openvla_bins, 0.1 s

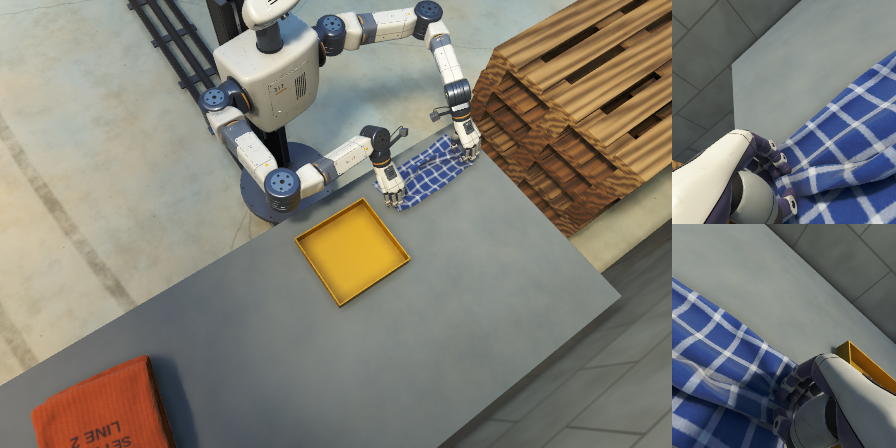R 182 -104 1352, -2 40 92, 57 76 -32, 12, tips 17 42 118, 21 67 124, 4 73 123, -12 76 122, -27 77 109. L 421 -248 1419, -3 39 92, -57 -76 31, 19, tips 17 -38 120, 21 -69 124, 4 -74 124, -12 -77 122, -27 -78 109. Base. Camera 2006, 2 -40 -91

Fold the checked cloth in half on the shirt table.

128 128 128 128 128 128 44 128 127 129 128 129 129 128 128 128 128 126 128 128 127 128 128 128 128 128 128 128 49 128 131 129 128 128 129 128 128 128 128 128 128 128 129 128 128 128 128
